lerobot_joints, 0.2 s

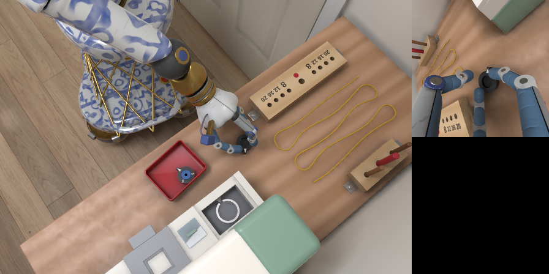R joints 34 43 59 123 44 -18 99, 576 192 29, 59 41 -69, -57 -40 -72, 30, tips 0 -21 146, 22 11 148, -22 10 148. Torso joints 398. Base. Camera 754 22 747, -29 12 -95, 38 92 0
{"j1.pos": 34.1, "j2.pos": 42.7, "j3.pos": 58.7, "j4.pos": 123.0, "j5.pos": 44.4, "j6.pos": -18.0, "j7.pos": 99.1, "grip.pos": 21, "thumb_x.pos": 0.0, "thumb_y.pos": -21.1, "thumb_z.pos": 146.4, "index_x.pos": 22.1, "index_y.pos": 10.9, "index_z.pos": 147.7, "middle_x.pos": -21.6, "middle_y.pos": 9.9, "middle_z.pos": 147.6, "t1.pos": 398.4, "forward.pos": 0.0, "left.pos": 0.0, "turn_left.pos": 0.0}

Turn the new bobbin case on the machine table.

{"j1.pos": 34.1, "j2.pos": 43.0, "j3.pos": 58.8, "j4.pos": 123.0, "j5.pos": 44.1, "j6.pos": -18.3, "j7.pos": 99.1, "grip.pos": 15, "thumb_x.pos": 0.0, "thumb_y.pos": -19.7, "thumb_z.pos": 144.9, "index_x.pos": 14.1, "index_y.pos": 8.3, "index_z.pos": 143.4, "middle_x.pos": -13.2, "middle_y.pos": 7.3, "middle_z.pos": 143.4, "t1.pos": 398.3, "forward.pos": 0.2, "left.pos": 0.0, "turn_left.pos": 0.0}
